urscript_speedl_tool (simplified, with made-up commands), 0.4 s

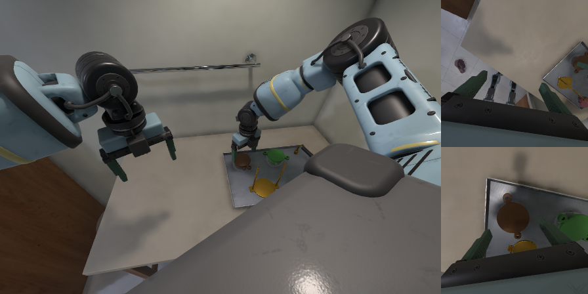R 105 534 487, 0 100 0, 84 0 54, 100. L -175 316 250, 0 100 0, 84 0 54, 110. Base. Camera 1408, 0 71 70, 100 0 0

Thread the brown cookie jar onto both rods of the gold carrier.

right: speedl(in_tool([0.003, 0.000, 0.007, 0.00, 0.00, 0.00]), a=5)
right: rq_move(23)
left: speedl(in_tool([0.000, 0.000, 0.000, 0.00, 0.00, 0.00]), a=5)
left: rq_move(0)
set_base([0.000, 0.000, 0.000])
